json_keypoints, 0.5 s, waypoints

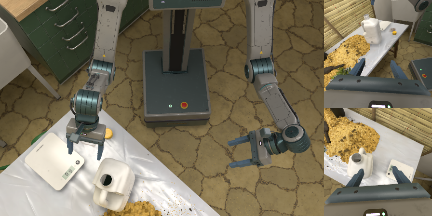R 677 -375 327, 50 -22 -84, -23 -97 12, 84. L 694 120 282, 5 -82 -57, -95 13 -28, 74. Camera 910 -131 1267, -37 2 -93, 5 100 0
{"right": {"points": [617.2, -348.3, 428.3, 688.6, -324.6, 321.3, 664.8, -425.1, 333.7]}, "left": {"points": [687.2, 218.1, 350.4, 649.0, 126.0, 268.8, 738.5, 113.9, 294.6]}}

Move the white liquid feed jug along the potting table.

{"right": {"points": [670.0, -275.4, 432.9, 745.5, -254.9, 329.0, 703.6, -345.7, 328.8]}, "left": {"points": [727.2, 107.7, 310.8, 684.1, -0.2, 257.6, 771.9, -0.6, 259.8]}}
